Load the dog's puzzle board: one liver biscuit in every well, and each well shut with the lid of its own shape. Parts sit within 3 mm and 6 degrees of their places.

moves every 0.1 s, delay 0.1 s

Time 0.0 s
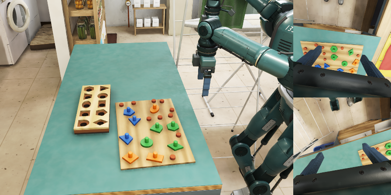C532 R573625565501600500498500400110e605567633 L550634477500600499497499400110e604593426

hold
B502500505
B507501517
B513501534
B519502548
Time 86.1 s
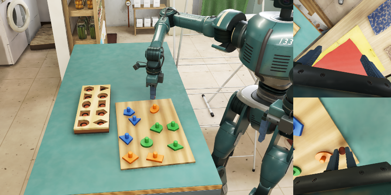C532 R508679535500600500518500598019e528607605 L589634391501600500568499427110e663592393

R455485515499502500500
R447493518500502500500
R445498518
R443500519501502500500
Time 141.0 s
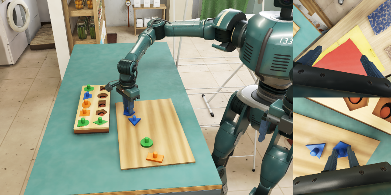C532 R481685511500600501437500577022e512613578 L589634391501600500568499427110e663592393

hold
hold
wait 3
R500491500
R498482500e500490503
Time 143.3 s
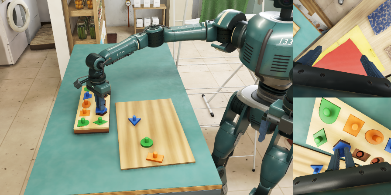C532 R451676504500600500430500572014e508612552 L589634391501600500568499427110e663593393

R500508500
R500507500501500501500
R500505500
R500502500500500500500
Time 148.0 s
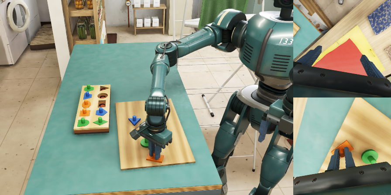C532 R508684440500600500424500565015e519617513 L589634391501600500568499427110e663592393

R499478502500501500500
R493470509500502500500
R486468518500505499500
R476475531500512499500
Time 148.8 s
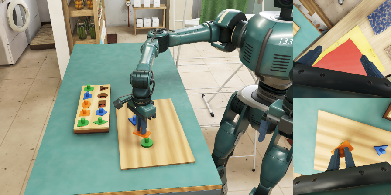C532 R494669459500600499443500582015e510609532 L589634391501600500568499427110e663592393

R464500548501521500500
R464500549500521500500
R465501548500521500500
R465500548500521500500
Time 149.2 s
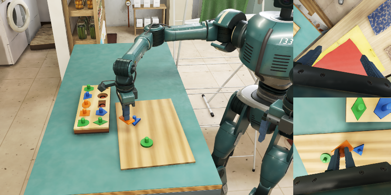C532 R479669480500600500473500596015e508609549 L589634391501600500568500427110e663592393

R466500547500521500500
R466500547501521500500
R466500548501521500500
R468501545500520501500e501496516
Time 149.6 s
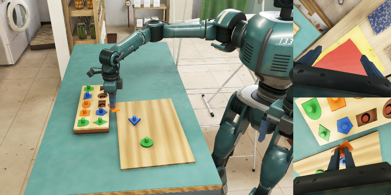C532 R463669501501600500505500600015e508609562 L589634391501600500568499427110e663592393

R472504539500517501500
R478509531500513500500
R486514521501509500500
R492513510501505501500
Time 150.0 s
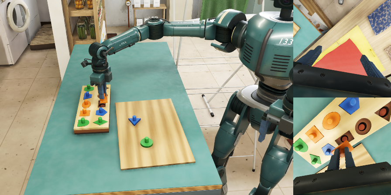C532 R451671519501600500531500595015e509609567 L589634391501600500568499427110e663593393

R497510503
R500505501500500500500
hold
R500500500
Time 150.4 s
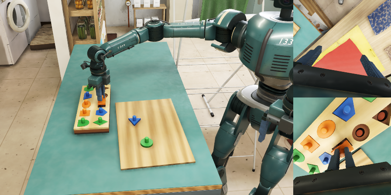C532 R449675522500600500535500594015e509610566 L589634391501600500568499427110e663592393

hold
R500501499
R499505500
R499509500500499500500
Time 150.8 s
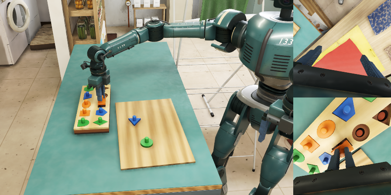C532 R449675521500600500535500594015e509610566 L589634391501600500568499427110e663592393

R499509500
R500508500
R500506500
R500504500
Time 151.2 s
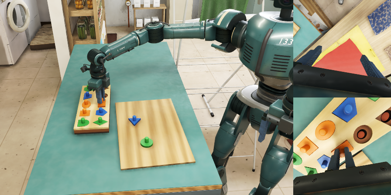C532 R449679522500600500535500594015e509612565 L589634391501600500568499427110e663592393

R500502500
hold
hold
R500501500500500500510
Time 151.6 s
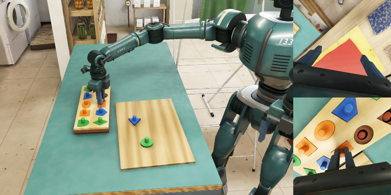C532 R449680522500600500535500594015e509612565 L589634391501600500568499427110e663592393

R500501500500500500507
hold
hold
R500494500500500500508
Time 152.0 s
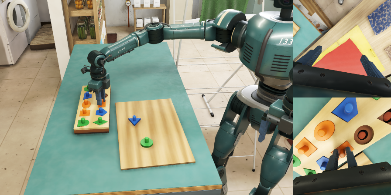C532 R449681522500600500535500594022e509613565 L589634391501600500568499427110e663592393

R500483500
R507478492
R519482478
R529490466
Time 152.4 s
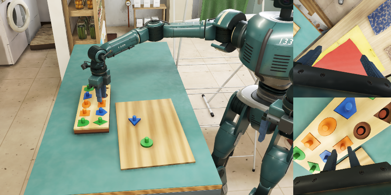C532 R451674519500600500535500594030e509610566 L589634391501600500568499427110e663592393

R535495458
R539498454
R539500454500501500500
R539500455
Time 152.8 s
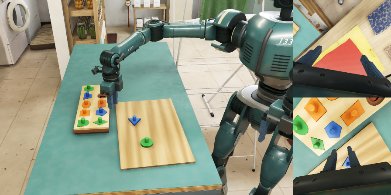C532 R467672500500600500535500594030e508609564 L589634391501600500568499427110e663592393

R540501454
R539501454e500498473
R539500454
R538500456499500500500
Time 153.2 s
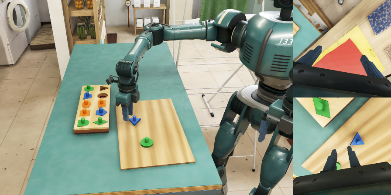C532 R484672480500600500535500594030e508610553 L589634391501600500568499427110e663592393

R536502460
R529506467
R521511475
R513513484
